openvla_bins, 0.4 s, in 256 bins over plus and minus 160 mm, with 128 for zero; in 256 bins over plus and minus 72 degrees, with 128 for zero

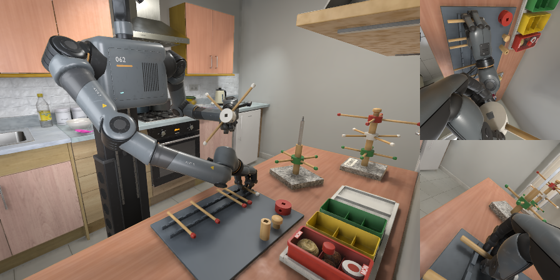R 145 194 874, 15 90 41, 75 -37 55, 13, tips 16 32 124, 25 62 125, 6 61 125, -13 40 66. L 73 -86 816, -19 -12 -97, 7 -99 11, 45, tips 16 -13 124, 26 -75 124, 6 -75 125, -14 -43 56. Base. Camera 474, 0 -95 -30

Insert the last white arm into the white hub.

128 127 127 128 128 128 35 128 128 128 128 128 128 128 128 128 128 128 128 128 128 128 128 128 128 81 128 128 128 128 128 128 128 128 128 128 128 128 128 128 128
